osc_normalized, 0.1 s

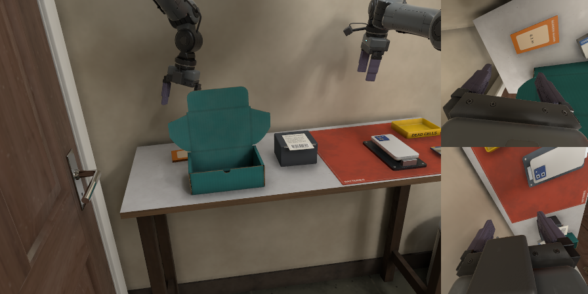R 513 -93 241, 4 12 -99, -100 -4 -5, 94. L 348 533 200, -11 25 -96, -26 -94 -22, 94. Base. Camera -739 235 565, 89 14 -43, 12 -99 -7

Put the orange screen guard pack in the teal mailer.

[0.000, 0.000, 0.000, 0.000, 0.000, 0.000, -1.00, 0.040, -0.055, -0.068, -0.024, 0.034, -0.161, -0.99, 0.000, 0.000, 0.000]
